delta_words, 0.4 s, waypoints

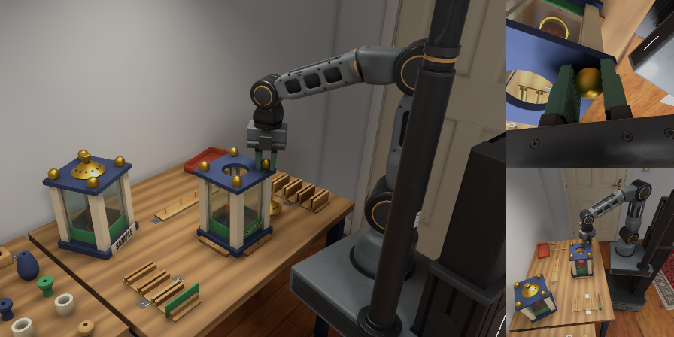R 45 514 979, 0 100 0, 99 0 -13, 24. Base. Camera 1516, 1 48 88, 100 -2 0

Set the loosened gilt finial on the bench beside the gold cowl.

R up 3 away 1 ccw 43 close 24 B500500500
